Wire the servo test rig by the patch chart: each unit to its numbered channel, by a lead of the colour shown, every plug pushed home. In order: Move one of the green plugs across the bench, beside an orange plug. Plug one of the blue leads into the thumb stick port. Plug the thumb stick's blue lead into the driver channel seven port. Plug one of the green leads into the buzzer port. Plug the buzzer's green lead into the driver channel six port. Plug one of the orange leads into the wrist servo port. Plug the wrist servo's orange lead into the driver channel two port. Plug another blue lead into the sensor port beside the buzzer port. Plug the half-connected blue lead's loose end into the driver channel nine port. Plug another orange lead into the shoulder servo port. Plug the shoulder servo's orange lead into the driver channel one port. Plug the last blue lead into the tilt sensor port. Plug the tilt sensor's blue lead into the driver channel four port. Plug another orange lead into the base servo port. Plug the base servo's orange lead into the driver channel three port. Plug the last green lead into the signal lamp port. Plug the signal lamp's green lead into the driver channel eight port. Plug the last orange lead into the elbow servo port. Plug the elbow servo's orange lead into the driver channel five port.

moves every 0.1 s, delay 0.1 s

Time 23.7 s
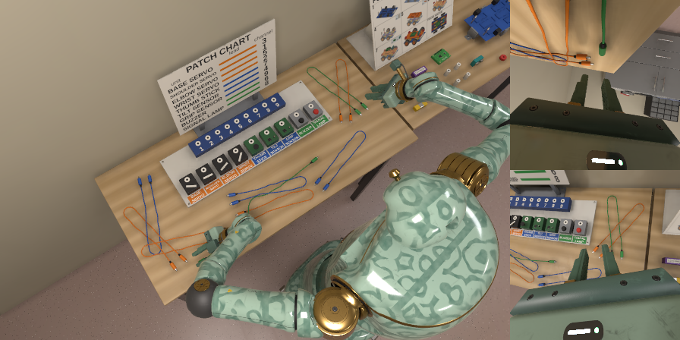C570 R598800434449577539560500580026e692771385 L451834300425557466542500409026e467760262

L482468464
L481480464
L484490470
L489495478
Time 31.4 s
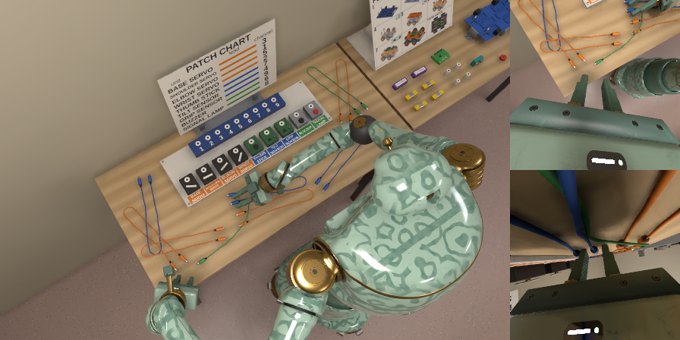C570 R483851354423556471535500406011e586788393 L449811284506587550599500487026e499753209

hold
hold
hold
R500487500
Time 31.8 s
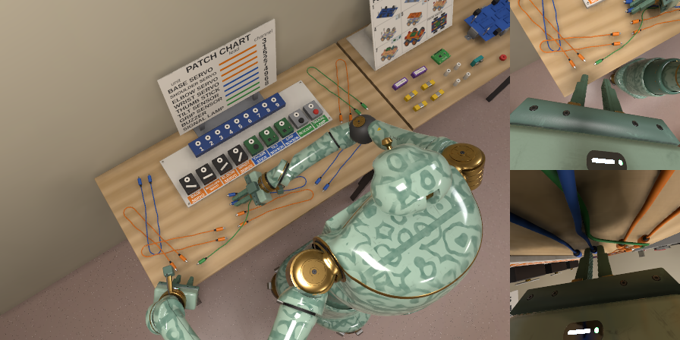C570 R483851354423557471535500406010e586787393 L449811284506587550599500487026e499753209

R502472500498501499500e504488514
R508458502492503497500e509482523
R514449504485505495500e515477528
R522447505481507494500e521475530
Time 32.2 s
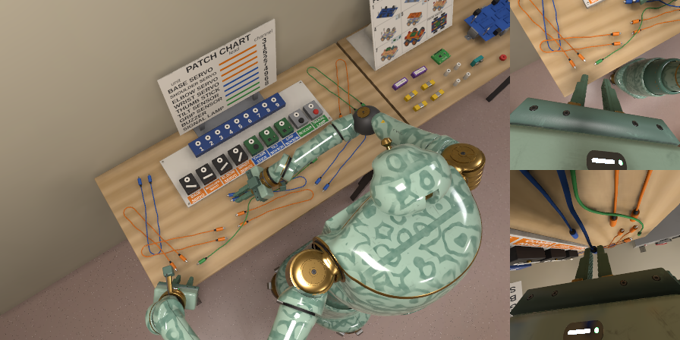C570 R486835355424557468531488406010e590781402 L449811284506586550599500487026e499753209

R527448506479508494500e526475530
R531449508478509493500e530477529
R533450509478509492500e532477526
R534451509479509492500e534477523
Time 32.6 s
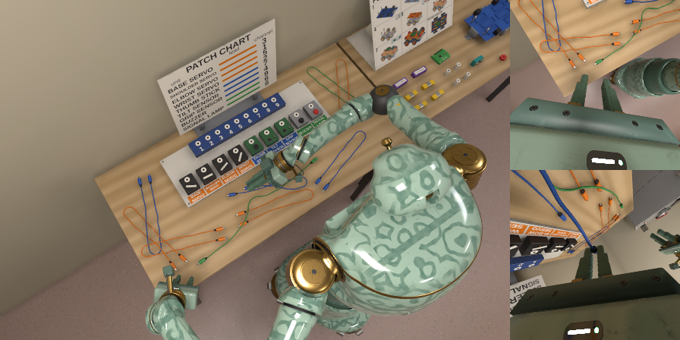C570 R499813358425553461516457411010e603772414 L449811284506586550599500487026e499753209

R534451510479510492500e535477520
R531451510479511492500e534477517
R527448511479512492500e531476513
R519444511479513494500
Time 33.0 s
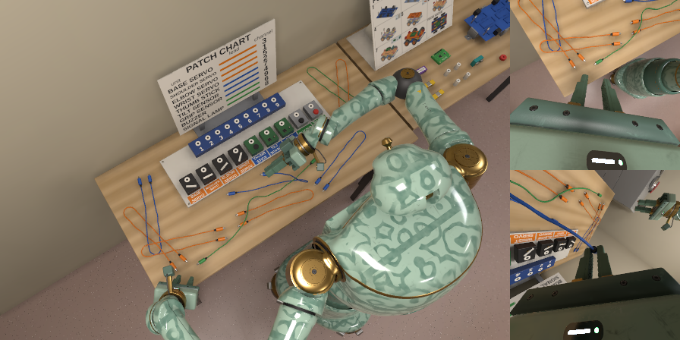C570 R512792363424549458496432427010e617762421 L449811284506586550599500487026e499753209

R510441510480513497500
R503438509482512499500
R498437508484510501500
R494437506486509503500
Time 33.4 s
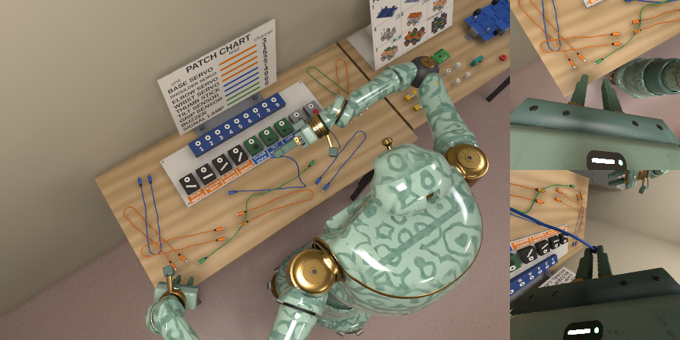C570 R515766367418540460484415449010e623752423 L449811284506587550599500487026e499753209

R493437505487508505500
R492436503488507506500
R491436502488506507500
R489437501487506508500
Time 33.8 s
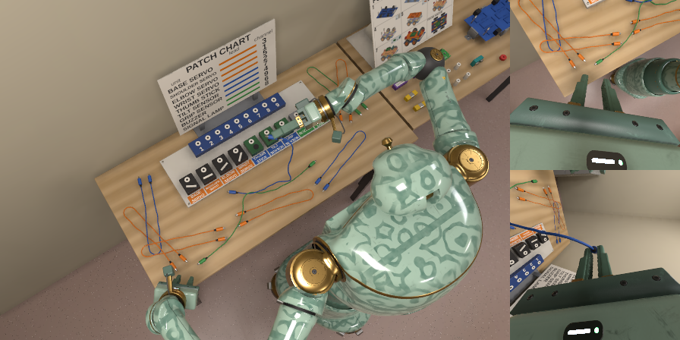C570 R512739368411526463486406467010e622743423 L449811284506587550599500487026e499753209

R486441501485506507500
R477461499484506501500
R467485499483506494500
R458507498480507489500
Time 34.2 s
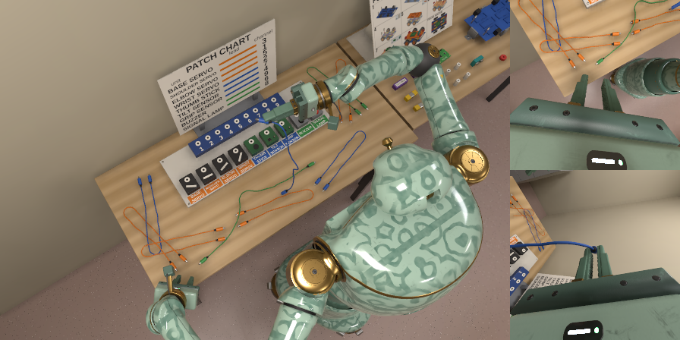C570 R502722368408517466485401491010e612737420 L449811284506587550599500487026e499753209

R453521497479509487500
R452524495481509488500
R456521494484509489500
R467520494488507491500
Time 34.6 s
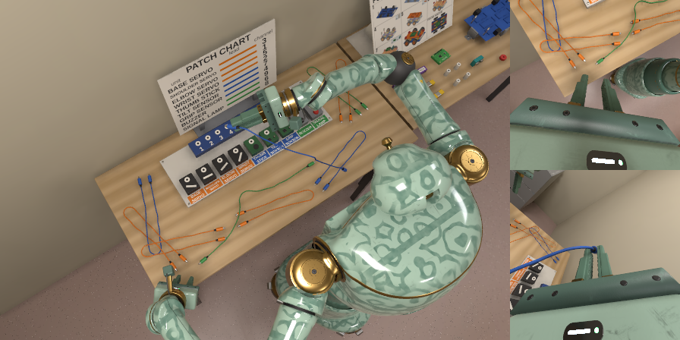C570 R482731366407524471469408522010e595739413 L449811284506587550599500487026e499753209

R478518495492505494500
R490512497496503497500
hold
hold
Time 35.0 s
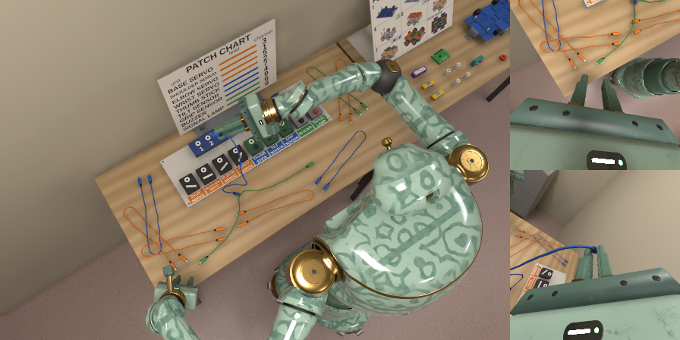C570 R476735365407527473465412531010e589741410 L449811284506587550599500487026e499753209

hold
R500500500
hold
hold
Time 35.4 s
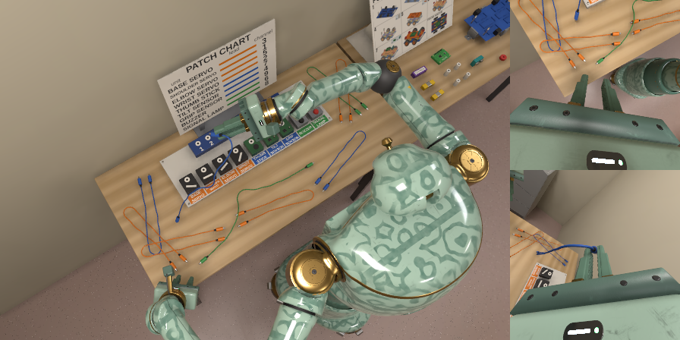C570 R476736365408527473465412531010e589741410 L449811284506587550599500487026e499753209

hold
hold
hold
hold
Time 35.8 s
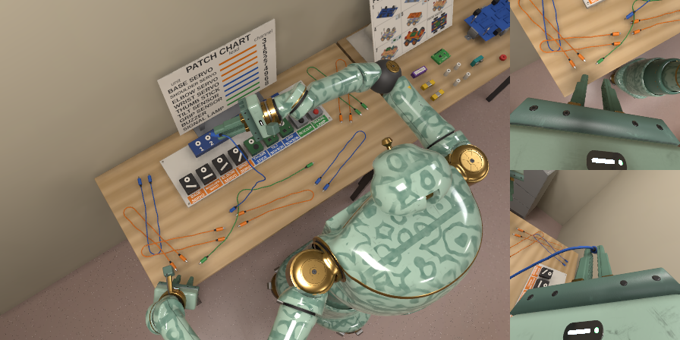C570 R476736365408527473465411531010e589741410 L449811284506587550599500487026e499753209

hold
hold
hold
hold
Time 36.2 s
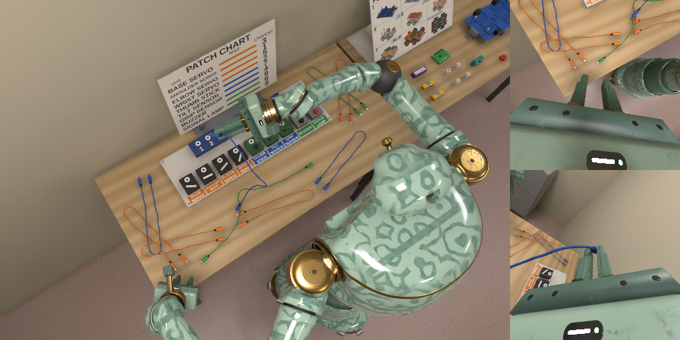C570 R476736365408527473465411531010e589741410 L449811284506587550599500487026e499753209

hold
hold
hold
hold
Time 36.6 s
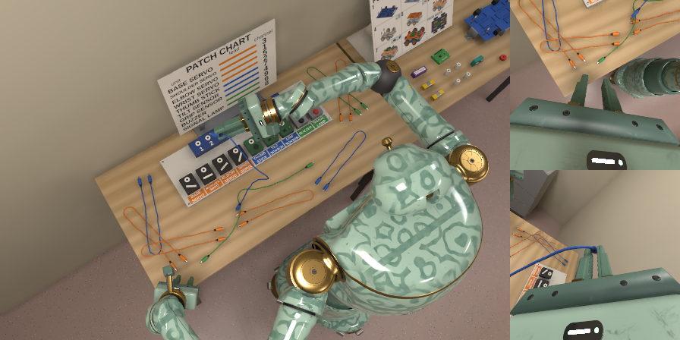C570 R476736365408527473465411531010e589741410 L449811284506587550599500487026e499753209

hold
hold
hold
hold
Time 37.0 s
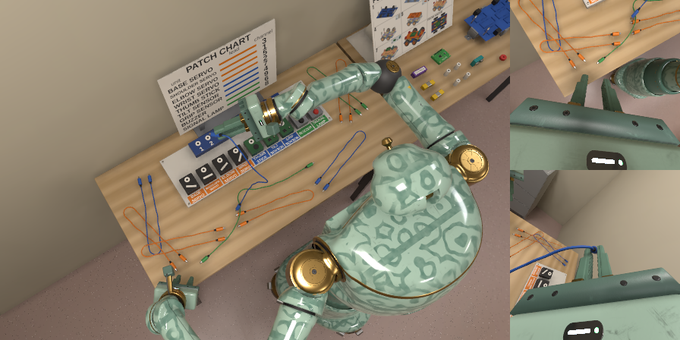C570 R476736365408527473465411531010e589741410 L449811284506587550599500487026e499753209

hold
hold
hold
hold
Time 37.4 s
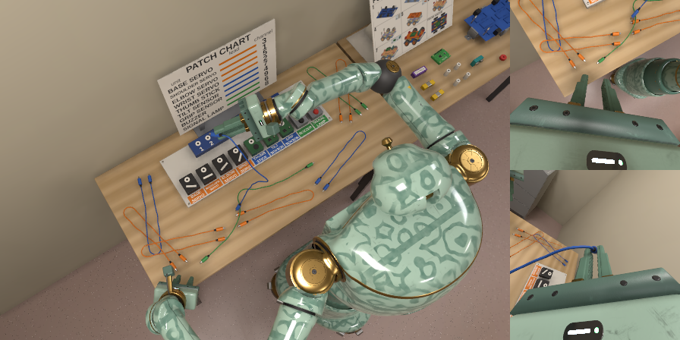C570 R476736365408527473465411531010e589741410 L449811284506587550599500487026e499753209

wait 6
R493513496496502496500
R486529491492504492500
R481544487488507488500
R481553485486508486500
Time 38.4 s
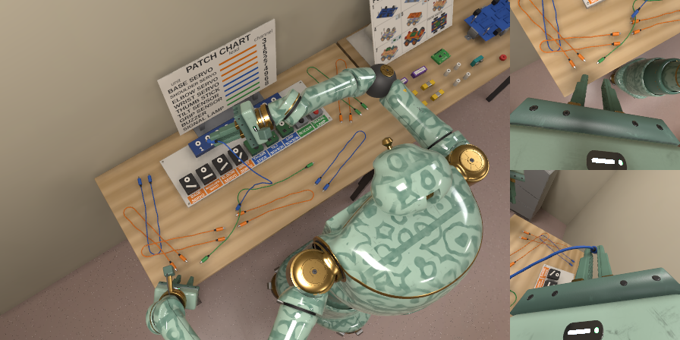C570 R471747362409534475458420542010e584745407 L449811284506587550599500487026e499753209

R485558482485509485500
R489560481484510484500
R495559482481513483500
R501557486479515482500
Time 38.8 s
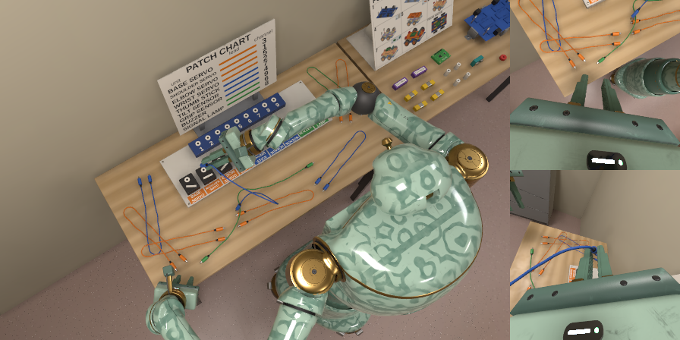C570 R465772354416549477450445567010e576756399 L449811284506587550599500487026e499753209

R507554500479520482500e497520492
R512548518480524482500
R517538534481528484500
R521529545483530486500
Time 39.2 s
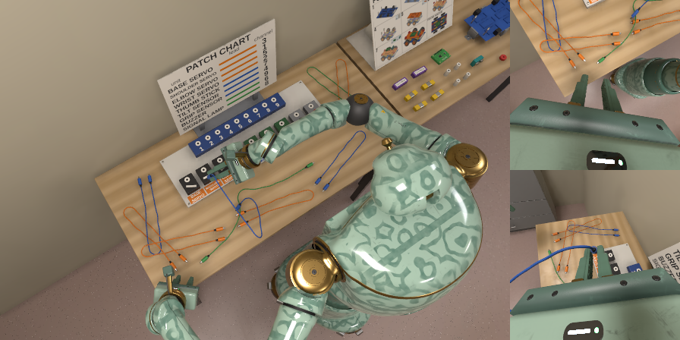C570 R470793360424563488469481593010e577764398 L449811284506587550599500487026e499753209

R524523549486532487500
R526520550489533488500
R527520551491534489500
R529520551494534491500
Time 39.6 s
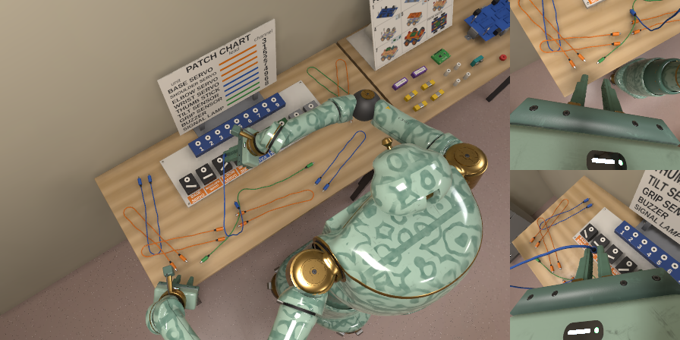C570 R480803382435575509515501599010e583766403 L449811284506587550599500487026e499753209

R530521550496534492500e511499510
R531524549498534493500e510500508
R528531545499535495500
R525538538499534497500
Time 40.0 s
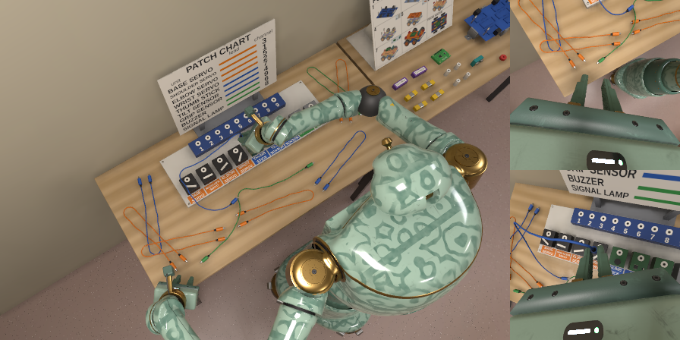C570 R493814402454582534561502579010e587768406 L449811284506587550599500487026e499753209

R518543527500529499500
R512545517502522500500
R506539507502513500500
R502529501
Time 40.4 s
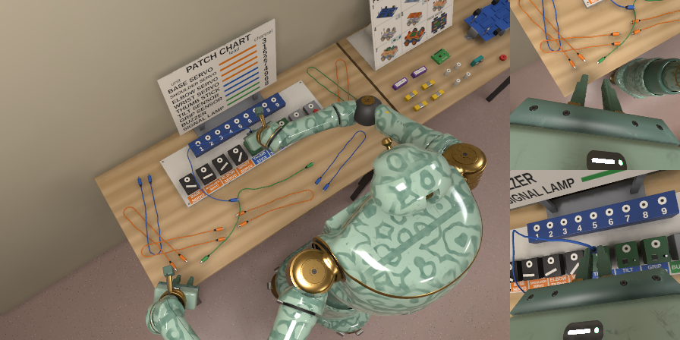C570 R499832410468582547584500555010e586777401 L449811284506587550599500487026e499753209

R500515499501501500500
R500504500
hold
hold
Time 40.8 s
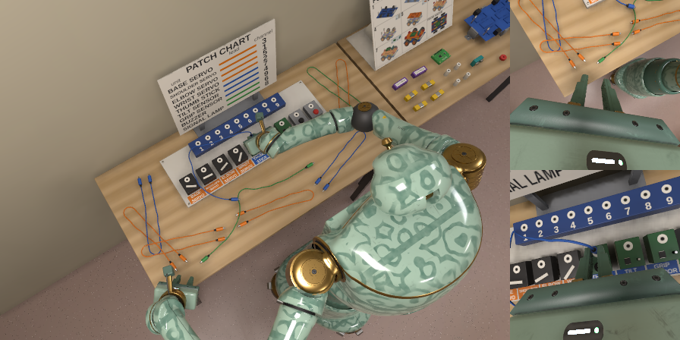C570 R499836410469582548584500554010e585779399 L449811284506587550599500487026e499753209

hold
hold
hold
R500503499e500498501
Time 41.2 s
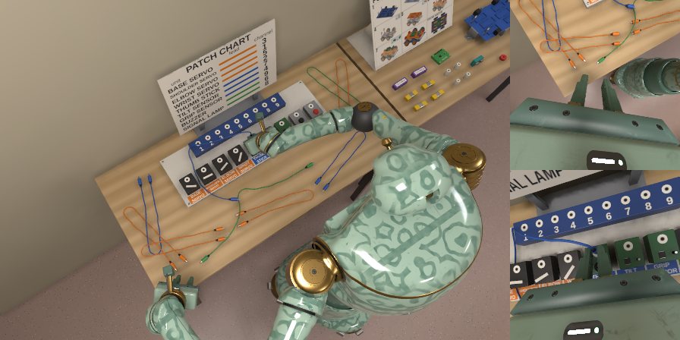C570 R499836410469582548584500554010e585779399 L449811284506587550599500487026e499753209

R500506499
R500507499500500501500
R501508499
R501509500
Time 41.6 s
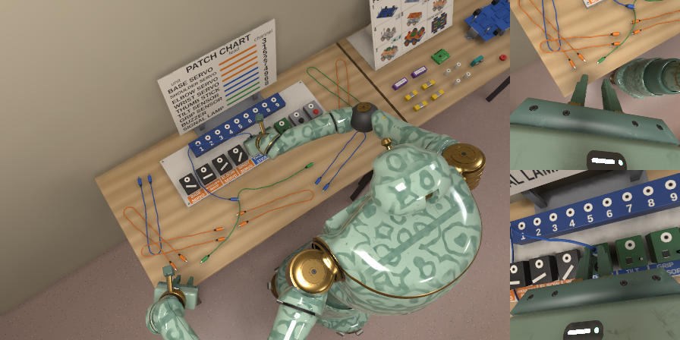C570 R499839410468582548584501554010e585779399 L449811284506587550599500487026e499753209

R500510500
R500510500
R500512500
hold
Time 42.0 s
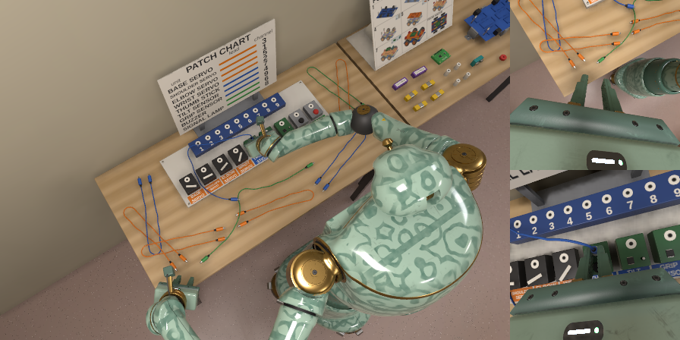C570 R499842410468581549584501554010e585781398 L449811284506587550599500487026e499753209

hold
R500506500
hold
hold
R500502500
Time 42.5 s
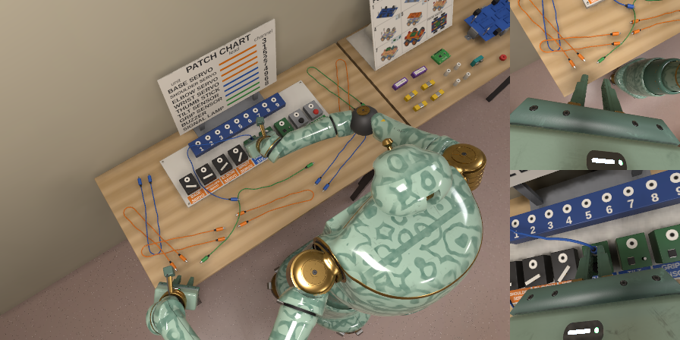C570 R499842410468581550584500554010e585781398 L449811284506587550599500487026e499753209

R500499500
hold
hold
hold
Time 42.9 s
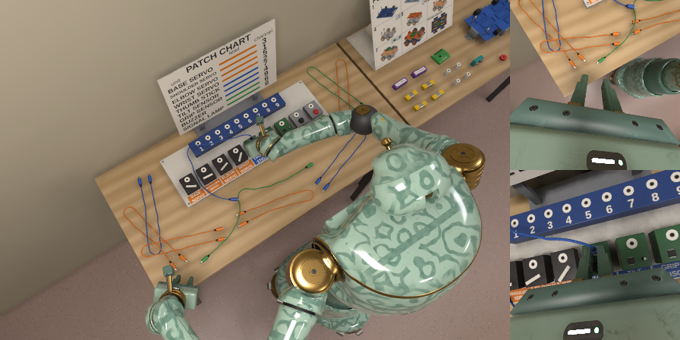C570 R499842410468582548584501554010e585781398 L449811284506587550599500487026e499753209

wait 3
R500498500
hold
hold
R500498500500500500516
hold
hold
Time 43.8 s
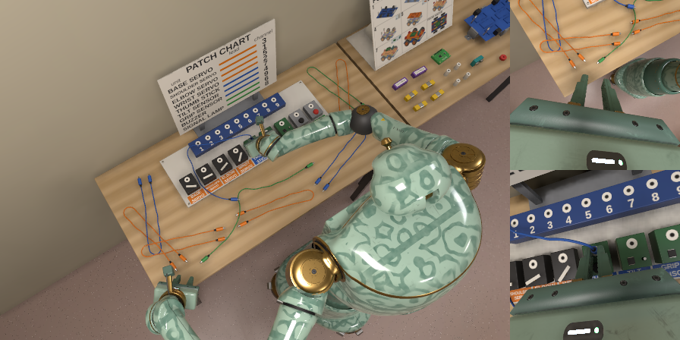C570 R499842410469582548584501554026e585781398 L449811284506587550599500487026e499753209

hold
R504494498 L502497504500497497500
R510483495 L505491511499492491500
R520472495e516489519 L508486519497485484500
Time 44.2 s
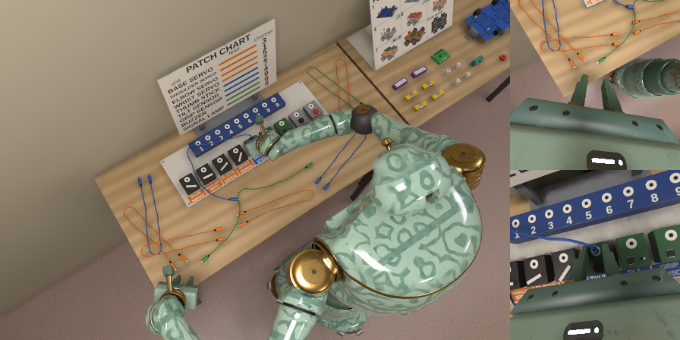C570 R500840409468582548584501554026e587780400 L449810286508586550599497491026e497751210

R532465499e525485527 L512483527495478478500
R541463504e533484530 L514484534494474474500
R546465509e538484529 L515487536492474473500
R549468512499500499500 L515491537490473472500
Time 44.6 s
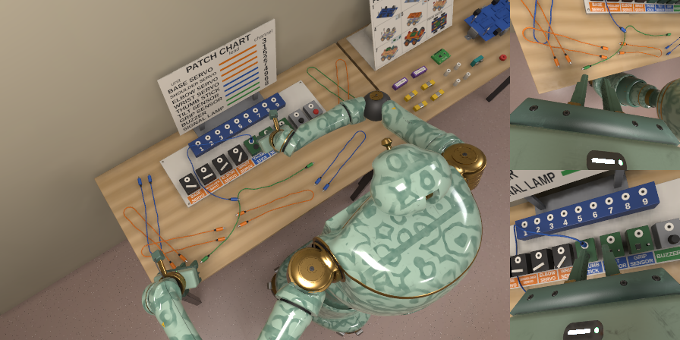C570 R514825409468581548584501555026e600773412 L454804298521586548591465524026e485744217

R551472514 L516495537489473472500
R553474516499499498500 L516499538488473473500
R553476517498499498500 L516503537486474473500
R553477518498499498500 L516508537484475474500
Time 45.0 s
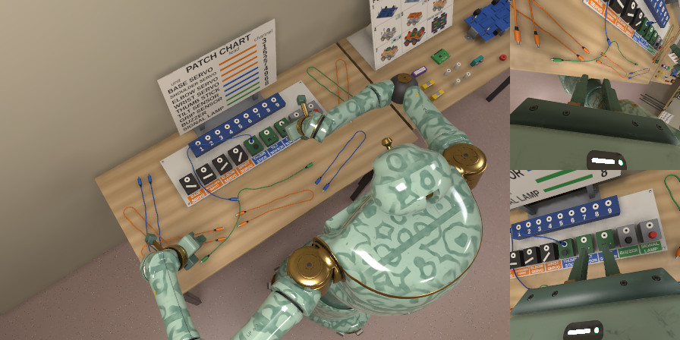C570 R536813415467582547583501556026e622767421 L461802314537582544554443562026e472743229

R554480519 L516512537483475475500
R554482520499499498500 L516515537482476476500
R555483520498499498500 L516519537482477477500
R556484520498499498500 L516525537481479478500
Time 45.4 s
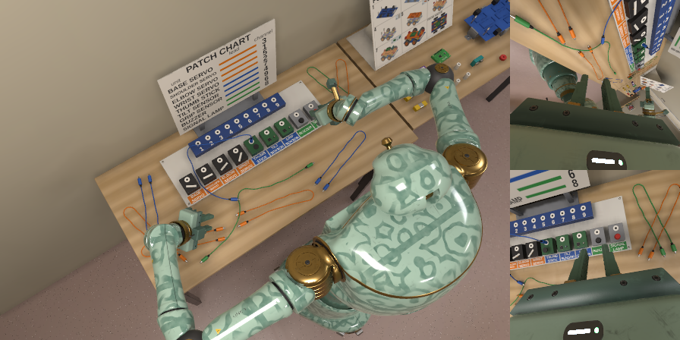C570 R558804423468583545582500558026e647760422 L468808330552576539506452587026e462750245

R556485521498499498500 L515529536480480479500
R555487521498499499500 L515533535481482481500e486520544
R556488522498499499500 L515539534482484484500
R556490522498499499500 L513541530485487488500
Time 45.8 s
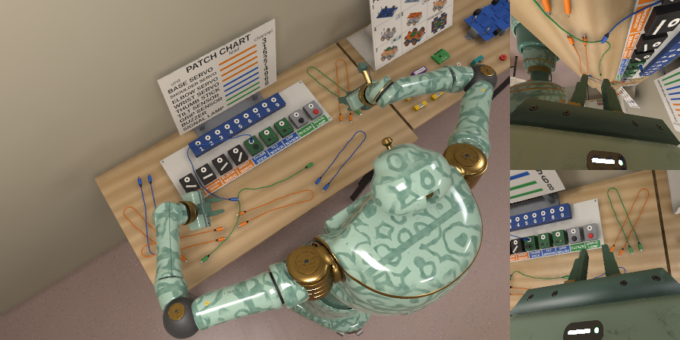C570 R582798431468585542581501559026e674754412 L475821346565569534470483594026e456759264

R556491522498498499500 L512541525489491491500
R553492521 L509536518494494495500
R549494519499499499500 L506530510
R541496515 L503520504
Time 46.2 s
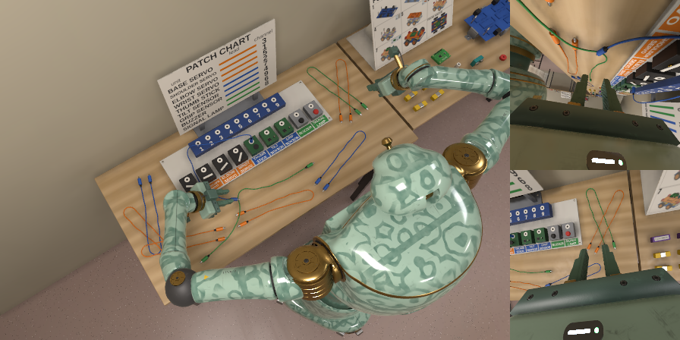C570 R605795440468586540579501561026e693748396 L480838356569565532458501591026e456769277

R531497512
R519499508
R508500503
hold
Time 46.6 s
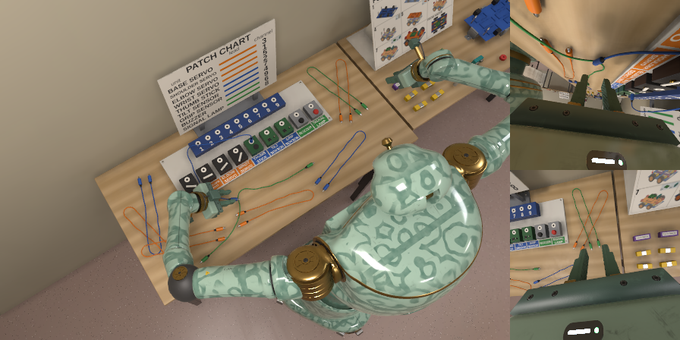C570 R616794444469587539579501561026e698746390 L480841356568565532457500591026e456770277

L500500500
R500499500 L500500500
hold
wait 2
L503507501
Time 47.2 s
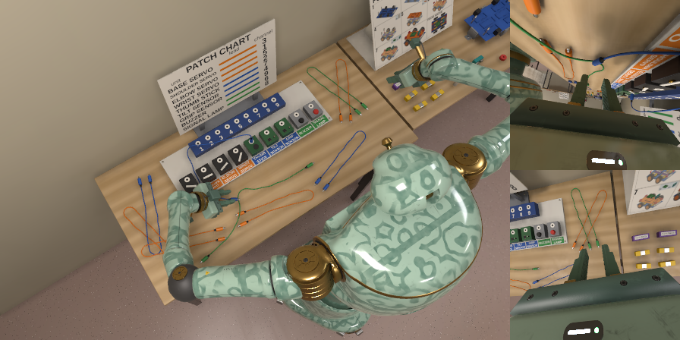C570 R617794444469587539579501561026e698746390 L480841356568566532457500590026e456770278

L505515502500499500500
L505521502
L504522501
L503518500
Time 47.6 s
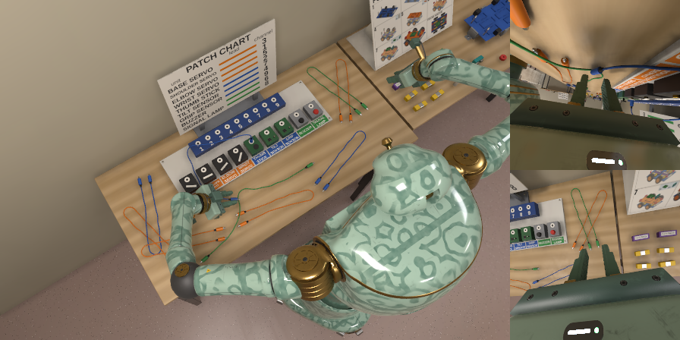C570 R616794444469587539579501561026e698746390 L482849357568565533457500590026e458774280

L502512501e504510501
L501506500e503507499
L501503500
hold
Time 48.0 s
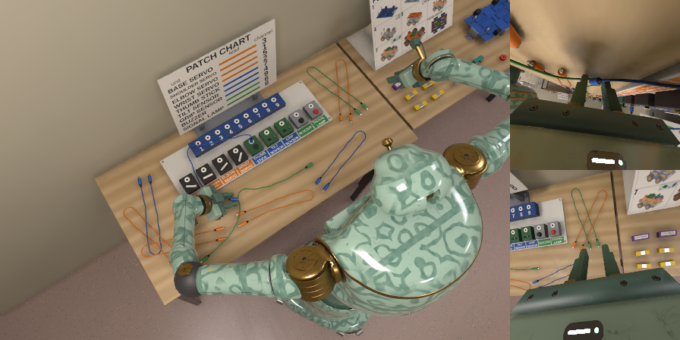C570 R617794444469587539579501561026e698746390 L482852357568565533457500590026e459777281

hold
L501501500500499501474
L501500500
L501500500500500500500
hold
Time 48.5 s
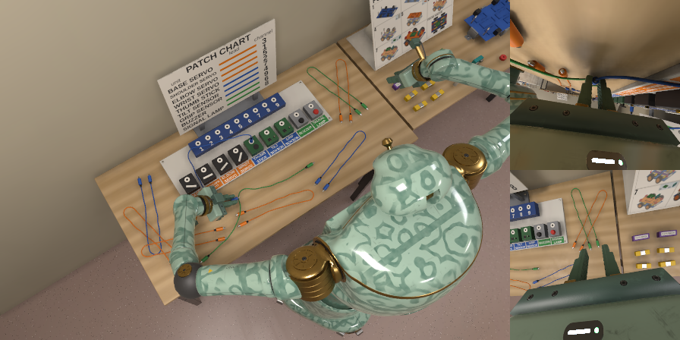C570 R617794444469587539579501561026e698746390 L483852357568566533456500590011e459777280

hold
hold
L500487500500501502500
L501472502500503504500
